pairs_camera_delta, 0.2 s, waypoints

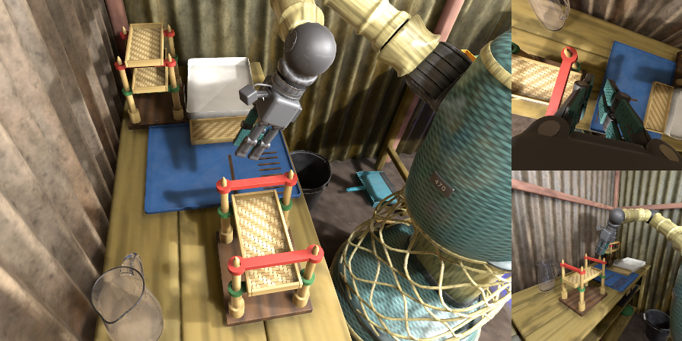R -15 -51 731, -46 65 60, -18 -73 66, 20. Camera 766, 4 -67 -74

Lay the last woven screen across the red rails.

position x=-33 y=-70 z=+127 rotation rx=+2.5 ry=+10.4 rz=-9.0
